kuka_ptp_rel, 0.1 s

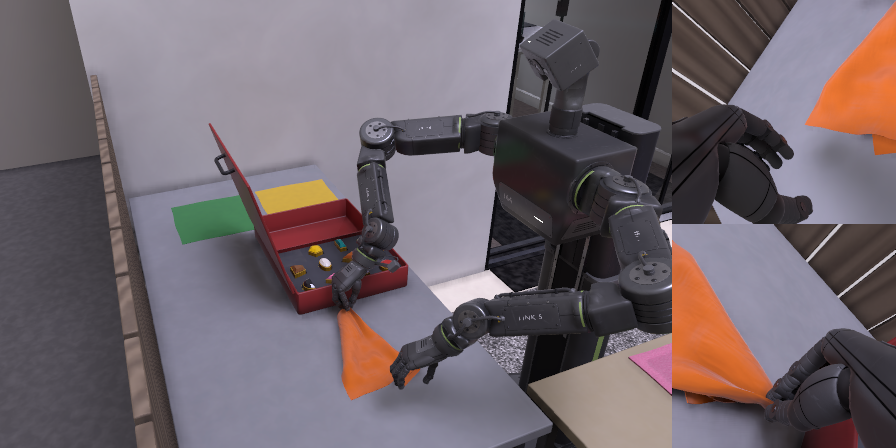R joints 87 34 -118 103 36 -55 91, 542 -101 47, 1 0 -100, 100 10 1, 0, tips 11 31 106, 17 41 105, 4 44 106, -11 38 102, -23 40 92. L joints 95 59 -118 108 59 -31 38, 532 221 96, 4 -2 -100, -88 48 -4, 35, tips 13 -16 104, 18 -63 105, 3 -63 105, -11 -64 102, -24 -65 92. Torso joints 727. Base. Camera 978 946 951, -31 -80 -51, -93 37 -2

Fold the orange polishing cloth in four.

L: PTP_REL {A1 -1.38, A2 -1.46, A3 1.34, A4 -0.12, A5 -2.97, A6 -2.69, A7 4.85}
L: GRIP(35.3)
